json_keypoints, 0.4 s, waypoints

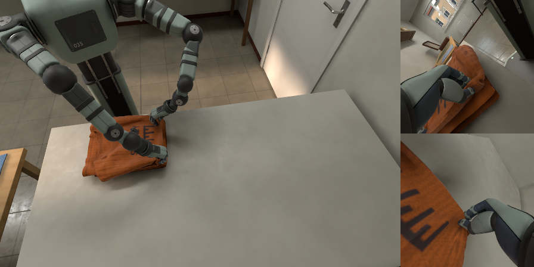R 558 33 833, -6 -13 -99, 40 91 -14, 0, tips 16 36 103, 18 49 106, 8 46 105, -11 40 102. L 368 120 831, -7 -15 -99, 39 90 -17, 1, tips 12 -35 102, 18 -49 105, 3 -48 104, -11 -44 102. Base. Camera 1021 -36 1701, -46 28 -84, 54 84 -2
{"right": {"points": [565.3, 48.1, 951.5, 554.2, 23.6, 834.2, 562.2, 41.7, 831.3], "thumb": [16.4, 36.1, 103.3], "index": [18.5, 49.1, 106.4], "middle": [7.5, 46.3, 105.3], "ring": [-10.8, 40.2, 102.0]}, "left": {"points": [377.0, 138.4, 948.9, 372.7, 129.6, 828.9, 364.3, 110.4, 832.5], "thumb": [12.1, -34.6, 102.3], "index": [17.6, -48.6, 105.2], "middle": [3.3, -48.3, 104.4], "ring": [-11.0, -44.4, 102.3]}, "base": [0.0, 0.0, 0.000]}

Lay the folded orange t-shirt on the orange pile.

{"right": {"points": [569.1, 62.6, 949.5, 558.0, 38.2, 832.1, 566.0, 56.3, 829.3], "thumb": [19.4, 70.8, 80.3], "index": [16.1, 22.7, 93.0], "middle": [4.6, 34.1, 98.5], "ring": [-10.7, 40.8, 101.8]}, "left": {"points": [380.8, 152.0, 947.1, 377.3, 143.5, 827.1, 369.6, 125.4, 830.2], "thumb": [17.9, -66.2, 82.2], "index": [16.4, -25.5, 93.3], "middle": [4.0, -37.5, 99.0], "ring": [-10.8, -43.2, 102.2]}, "base": [0.1, 0.2, 0.000]}
